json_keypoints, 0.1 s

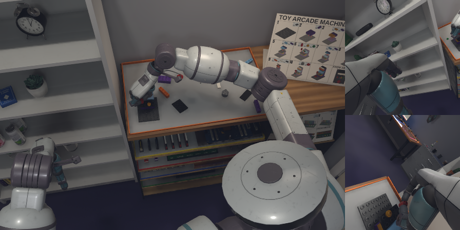R 798 83 86, 18 6 -98, -16 99 3, 2, tips 24 41 133, 27 73 135, 9 55 79. L 561 473 275, 0 0 -100, -100 0 0, 119, tips 21 14 152, 30 -130 154, 6 -130 154. Camera 28 340 1183, 49 -26 -83, -47 -88 0
{"right": {"points": [776.5, 76.0, 204.0, 799.8, 72.4, 85.8, 796.2, 94.2, 86.5], "thumb": [24.1, 41.5, 132.7], "index": [27.3, 72.7, 135.1], "middle": [8.8, 55.2, 78.6]}, "left": {"points": [561.5, 472.9, 394.6, 492.0, 472.8, 274.6, 631.0, 472.8, 274.6], "thumb": [21.4, 13.5, 151.9], "index": [29.9, -129.6, 153.6], "middle": [5.7, -130.1, 154.5]}}

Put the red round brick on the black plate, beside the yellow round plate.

{"right": {"points": [776.8, 76.0, 200.7, 799.3, 73.6, 82.4, 796.0, 93.3, 83.1], "thumb": [25.2, 45.2, 130.9], "index": [27.9, 69.1, 133.4], "middle": [8.8, 55.2, 78.5]}, "left": {"points": [561.3, 472.6, 394.4, 491.8, 472.5, 274.4, 630.8, 472.5, 274.3]}}
